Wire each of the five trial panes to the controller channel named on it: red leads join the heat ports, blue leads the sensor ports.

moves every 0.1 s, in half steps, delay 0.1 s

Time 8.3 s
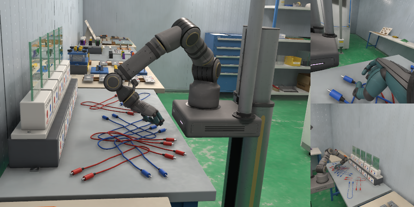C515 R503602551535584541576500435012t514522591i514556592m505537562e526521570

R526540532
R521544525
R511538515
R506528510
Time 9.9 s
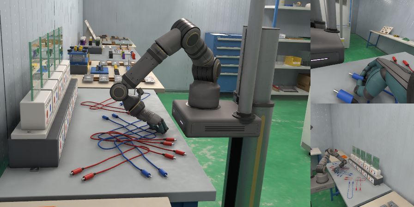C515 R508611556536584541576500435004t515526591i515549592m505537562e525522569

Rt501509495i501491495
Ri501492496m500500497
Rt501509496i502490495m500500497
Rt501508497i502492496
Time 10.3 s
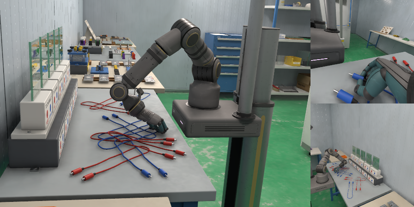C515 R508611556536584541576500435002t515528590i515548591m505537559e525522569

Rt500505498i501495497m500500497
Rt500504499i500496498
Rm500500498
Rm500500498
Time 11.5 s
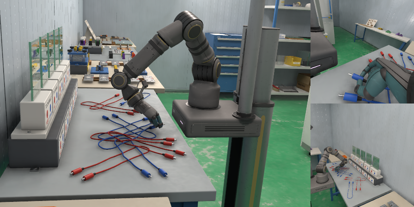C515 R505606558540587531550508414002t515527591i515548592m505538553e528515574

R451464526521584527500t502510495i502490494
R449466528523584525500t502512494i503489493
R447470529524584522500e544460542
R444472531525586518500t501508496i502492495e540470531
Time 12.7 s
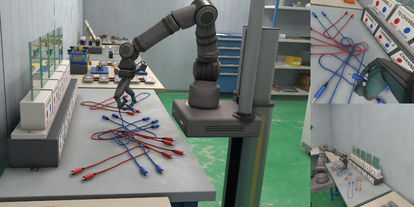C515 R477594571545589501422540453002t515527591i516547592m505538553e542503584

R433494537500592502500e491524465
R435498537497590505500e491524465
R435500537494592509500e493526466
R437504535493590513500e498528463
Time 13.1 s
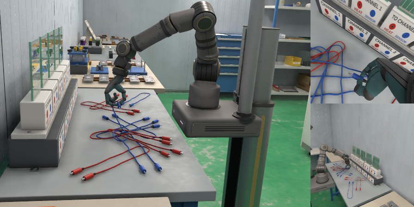C515 R466593576539589479408540497002t515527591i516547592m505538553e541506578

R437506535494590519500t501510495i502490494e501532459
R438508532495588521500t501512494i502489493e506540452
R440510530498588526500t501513493i502487492e508552442
R441512528502586529500t501515492i502486490e511568433
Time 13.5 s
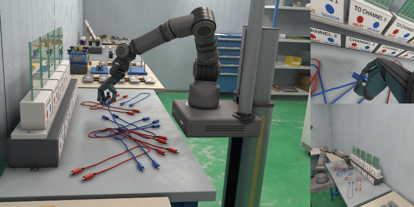C515 R455595581515591461415532542002t516528591i516547592m505538553e540511572

R441514526505586532500t502517491i502484489e513590423
R440516524509586533500i503484488e510616418
R440518520512584531500e503642421
R439520517514584530500
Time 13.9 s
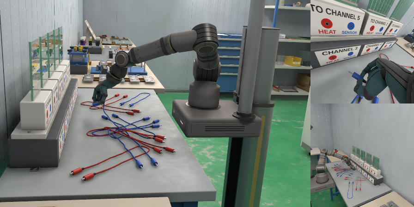C515 R443597586477592468445515582002t516528591i515547592m505538553e542530557

R442524514517580524500
R445524510516574520500
R453524508515564516500
R464518506510552510500
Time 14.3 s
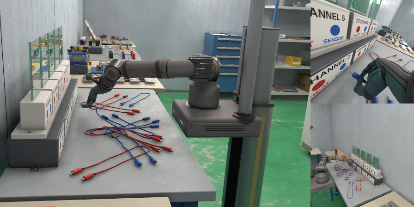C515 R434600588458590487478504598002t516528591i515547592m505538553e539549551

R474514505507536508500
R483506502503522505500
R491504502
R496500501500504500500t502513493i503487492m500500499
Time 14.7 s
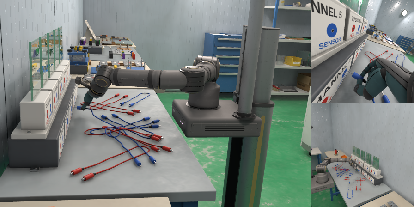C515 R430603588453588500499499600002t516528591i515547592m505538553e533560553

R498500502t501508496i502491495
Ri502492495
hold
hold
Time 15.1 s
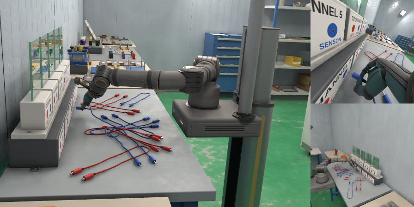C515 R429603588453588501500499600002t516527591i517547592m505538552e532560553

hold
hold
hold
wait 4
R500500502501488496500
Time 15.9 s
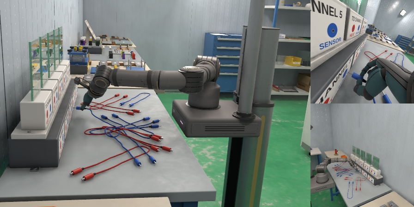C515 R429603588453588501499499600002t516527591i517547592m505538552e532560553

R498500502500478492500
R496500501500478492500
R492500500
R489500502500494498500
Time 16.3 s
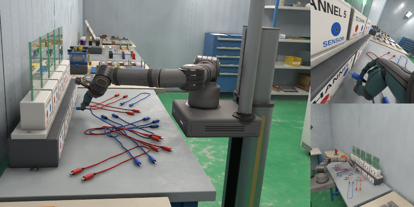C515 R429603588456590497491499600002t516527591i517547592m505538552e532558553

R485500501
R487500501
R490498500
R494498501
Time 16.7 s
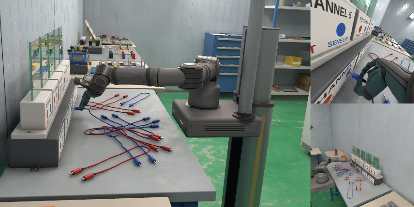C515 R428603588457590496488499599002t516527591i517547592m505538552e531557553

Rt502510496i501490494m500500501
Rt502512495i501488492
Rt502513494i501487491
Rt503515492i501485489
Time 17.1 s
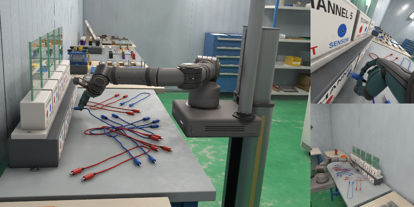C515 R427603588457590496488499599002t515527591i517547592m505538553e530557554

Rt503516492
Rt504518490i504484488
hold
R489500502484500499500t504520488i505482486e484486507
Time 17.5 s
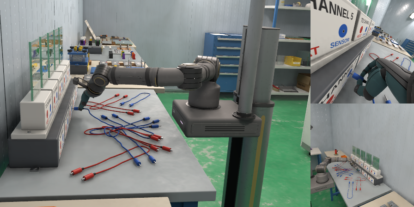C515 R427603588457590496488499599002t515527591i515547592m505538553e530557553

R479502502464502496500e468458517
R473502500444502492500e455432529
R477502501437502490500e451422536
R482498500464500496500
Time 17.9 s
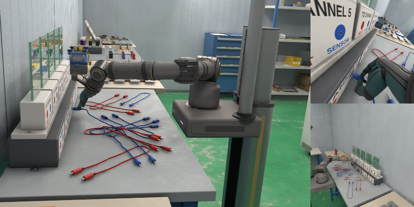C515 R425603587460589479489518598002t514528590i515547592m505538553e527553555

R484498499506500501500
R484498497543500507500
R483498494563500510500
R487498495555498510500
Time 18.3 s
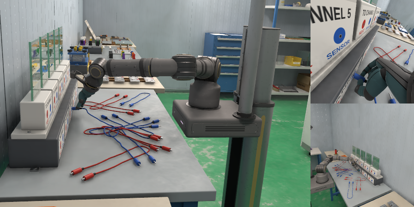C515 R424603587459589481489516598002t514528590i515547592m505538553e524550557

R491498496536498506500
R494498501
R498498502506500501500
R500498502
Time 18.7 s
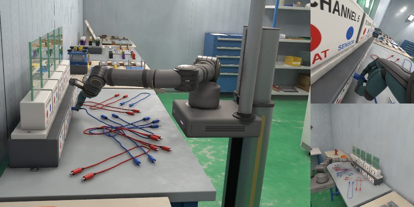C515 R424603587456590499489496599002t514528590i515547592m505538553e527560555

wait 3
R500498502t503513494i503487492
Rt501503499i501497499
Rt500499500i500501500
R500498502t500498500i500502500
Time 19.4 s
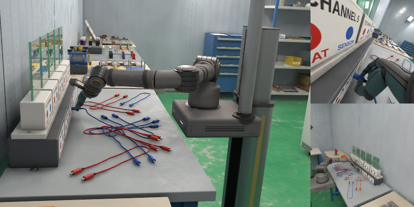C515 R424603587456590499489495599002t515527591i515547593m505538553e528560554

R502494502498494500500t500498500i500502500
R505486505497486497500t500498500i500502500
R512474509491474494500t500493500i499508499m500499502
R521464515486460489500t500495500m500499505e518422500
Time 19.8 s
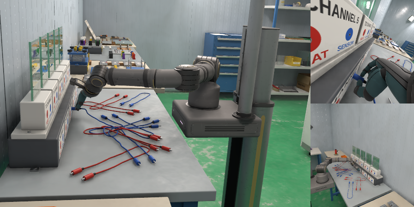C515 R424602587456590497486496599006t514525591i515550593m505538553e529558554

R530456521480446479500t500498500m500499506
R539454529475436472500t500501500m500499506
R542456532475428466500m500500504
R546462535476422462500m500500503
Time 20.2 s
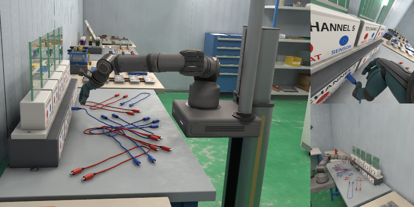C515 R429596589468592479461508592012t514521591i514557592m505536559e531542556

R548466535480418459500e469378594
R550470533486414460500e468406591
R552476534493410468500e474430582
R556482533497408475500e481442576
